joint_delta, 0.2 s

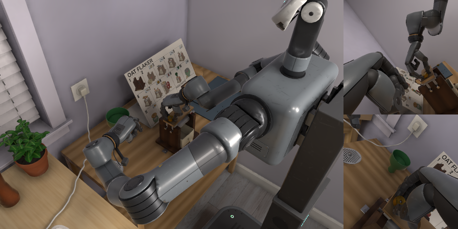R joints 40 29 -71 118 12 -85 72, 454 67 190, 0 1 -100, 96 28 0, 17, tips 16 31 123, 25 63 124, 6 64 124, -14 43 57. L joints 11 84 -47 98 -3 57 55, 459 241 245, 16 -65 -74, -18 72 -67, 0, tips 23 -44 80, 24 -48 124, 6 -44 75, -13 -40 67. Torso joints 756. Base. Camera -179 725 1090, 50 -52 -69, -72 -69 0

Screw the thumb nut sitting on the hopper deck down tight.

R501500501498501501499485t506533486i499484495m500484493r500499501 L501499499499499500501500t500499500i500501500m500501500r500501499 B500500500
